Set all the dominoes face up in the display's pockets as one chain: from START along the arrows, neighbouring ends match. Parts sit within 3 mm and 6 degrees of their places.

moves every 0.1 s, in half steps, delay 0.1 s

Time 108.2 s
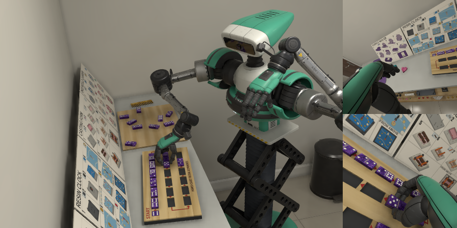C527 R479735597495600496400495494021t515530624i524565625m506566625r490543555l478542551e477676679 L561641524498600499583503555096t515512623i521394624m504394625r487393622l472396602e640654523

Rt500499500i500501500m500501500
Rt500498500i500502500m500502500
Rt500498500i500502500m500502500
Rt500494500i500505500m500505500r500499502l500499501
R500496500t500492500r500497503
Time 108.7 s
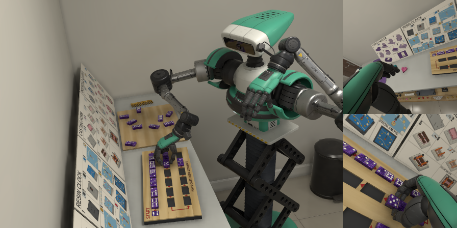C527 R479735597495600496400495494026t515528624i524569625m506569625r490543556l478542551e477676679 L561641524498600499583503555096t515512623i521394624m504394625r487393622l472396602e640654523

R500490500t500491501r500498506l500499504
R500478500t500495501r500499504l501499503e498484500
R500466502500498500500t500499500r500500503l501499506
R493468512500488500500t500502500r500501504
R485476527502478500500
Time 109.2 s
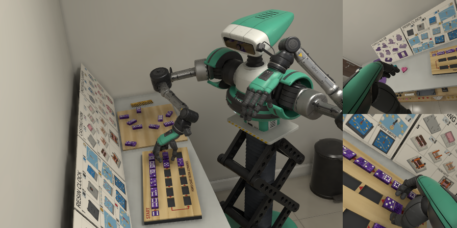C527 R479730597495600496400495492038t515520624i524572625m506573625r490540561l479539556e477674680 L561641524498600499583503555096t515512623i521394624m504394625r487393622l472396602e640654523

R474488547502462498500r500501503l500500502
R467496564500448498500r500500502
R462500584498434498500
R461500598498424498500
R467500603500424498500
